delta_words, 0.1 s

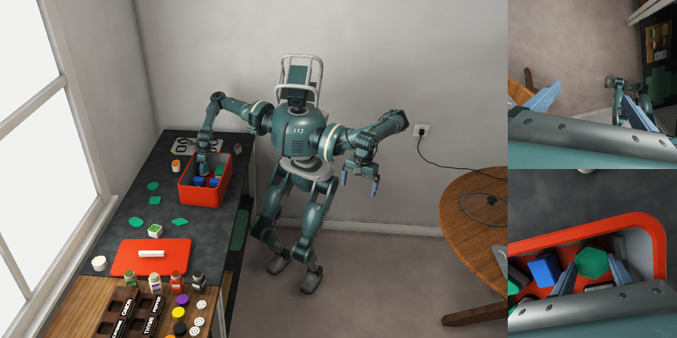R -302 1298 1833, -12 99 2, 18 0 98, 56. L 375 983 1239, 0 100 0, -80 0 60, 110. Base. Camera 1351, -1 58 81, 100 2 0

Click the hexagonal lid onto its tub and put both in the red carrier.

R down 2 tipaway 1 open 10 L right 0
